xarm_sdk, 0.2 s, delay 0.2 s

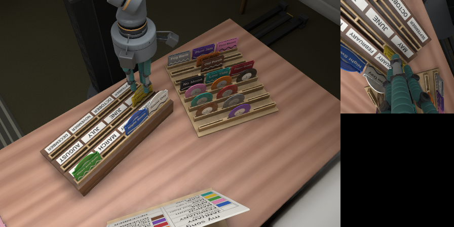R 468 -166 117, 0 0 -100, -98 -19 0, 26. Base. Camera 922 -416 764, -43 33 -84, 61 79 0
arm.set_servo_cartesian([468.3, -166.0, 117.0, -180.0, 0.3, -79.2])
arm.set_gripper_position(174)
base.move(0.0, 0.0, 0.0)

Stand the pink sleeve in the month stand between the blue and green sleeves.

arm.set_servo_cartesian([464.4, -100.5, 149.2, -180.2, 0.5, -83.9])
